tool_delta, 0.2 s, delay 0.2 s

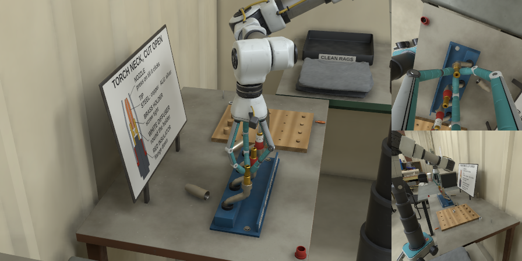R 110 700 1082, 0 100 0, -89 0 46, 11, tips 0 -13 198, 10 8 199, -10 3 199. Base. Camera 869, -1 48 88, 100 2 0

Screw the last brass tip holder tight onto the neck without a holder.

R501498500500500427502t500500500i501501500m499501500 B500500500
